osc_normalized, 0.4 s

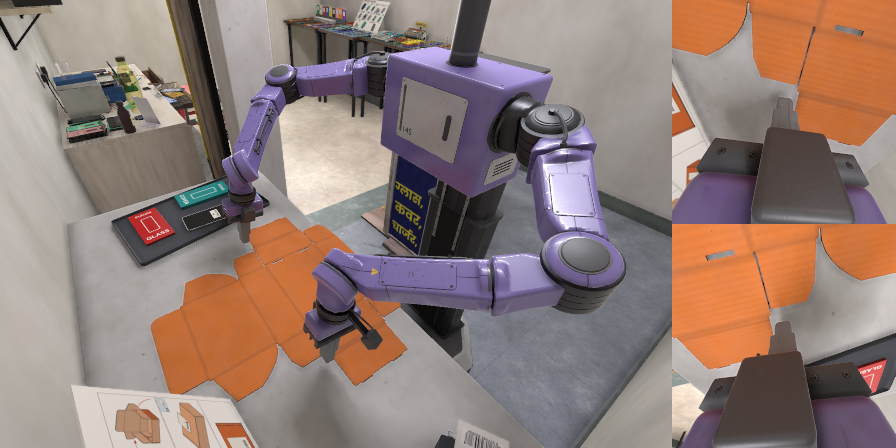R 558 -206 846, 14 0 -99, 99 3 14, 0. L 545 217 845, 14 1 -99, -99 -3 -14, 0. Base. Camera 724 529 1465, -42 -66 -63, -84 54 0

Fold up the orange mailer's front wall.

[-0.103, 0.080, 0.012, 0.003, -0.040, 0.000, 0.15, -0.035, -0.087, 0.037, 0.000, 0.032, 0.006, 1.00, 0.000, 0.000, 0.000]
